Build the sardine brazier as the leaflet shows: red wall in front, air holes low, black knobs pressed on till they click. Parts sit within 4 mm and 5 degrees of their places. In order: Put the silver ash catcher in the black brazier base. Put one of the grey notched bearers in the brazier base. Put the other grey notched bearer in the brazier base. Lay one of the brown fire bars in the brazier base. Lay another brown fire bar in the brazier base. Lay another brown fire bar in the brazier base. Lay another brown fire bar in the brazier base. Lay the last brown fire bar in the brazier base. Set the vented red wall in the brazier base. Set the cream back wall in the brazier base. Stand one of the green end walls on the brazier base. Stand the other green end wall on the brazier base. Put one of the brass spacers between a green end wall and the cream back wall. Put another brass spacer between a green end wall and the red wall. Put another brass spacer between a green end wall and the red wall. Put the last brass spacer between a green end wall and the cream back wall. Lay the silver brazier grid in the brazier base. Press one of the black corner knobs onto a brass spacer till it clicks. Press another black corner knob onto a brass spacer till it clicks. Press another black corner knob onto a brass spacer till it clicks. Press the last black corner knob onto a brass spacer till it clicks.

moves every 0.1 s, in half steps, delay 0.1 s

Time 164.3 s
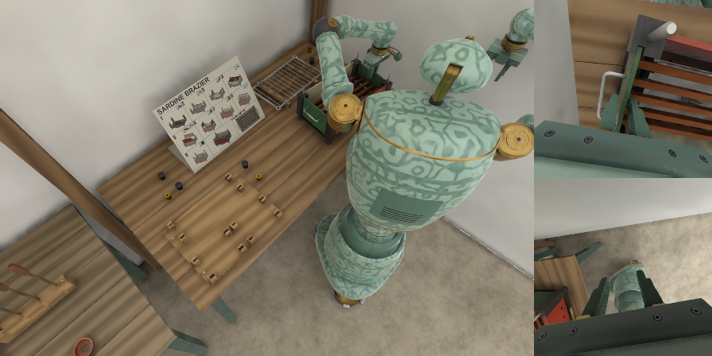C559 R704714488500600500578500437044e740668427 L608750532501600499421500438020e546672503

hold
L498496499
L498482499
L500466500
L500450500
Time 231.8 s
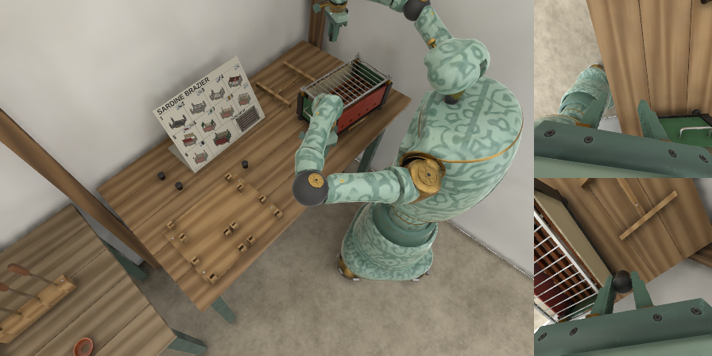C559 R571717556499600500469500595026e638673532 L540733418500600500469500595050e519676350

B488543440
B490535450
B493526463
B496515477
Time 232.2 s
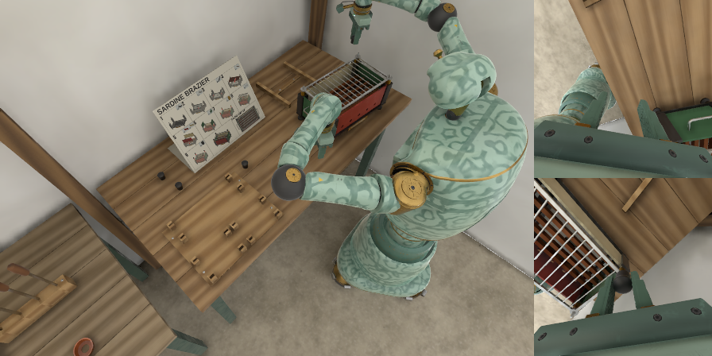C559 R588717550499600500482500598026e651673520 L539733418500600500482500598050e510676353

hold
hold
hold
hold
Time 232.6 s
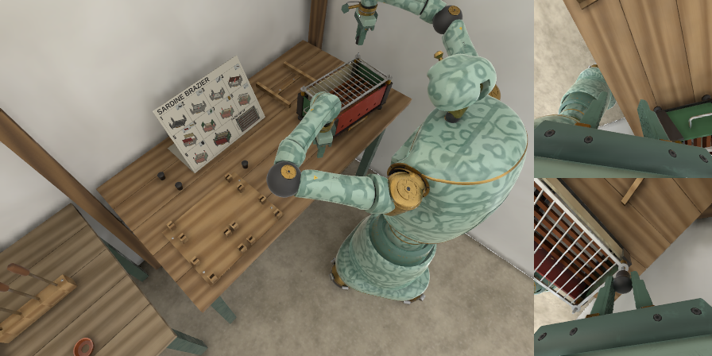C559 R592717550499600500485500599026e655673516 L539733419500600500485500599050e507676355

hold
hold
hold
R506516499
R511534499
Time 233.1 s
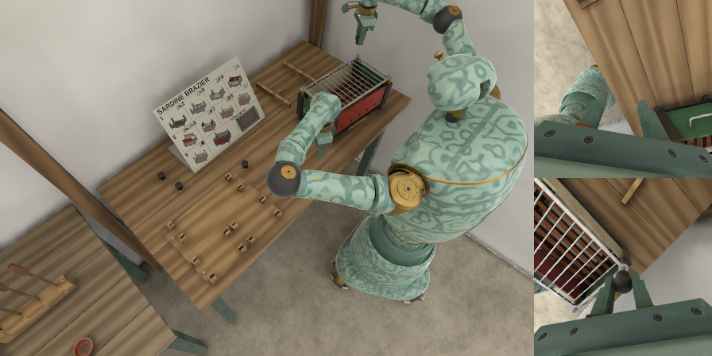C559 R592717550499600500485500599026e655673516 L539733419500600500485500599050e507676355

R511542499
R507540501
R503524500
hold
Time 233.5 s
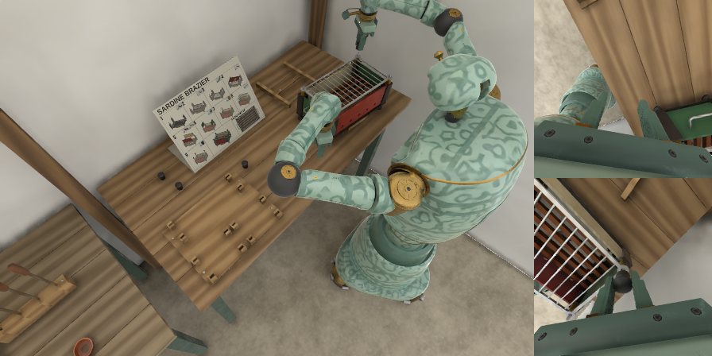C559 R593726550500600500485500599026e658677517 L539733419500600500485500599050e507676355

hold
hold
R501502498
R501506498501500498500
R504508498
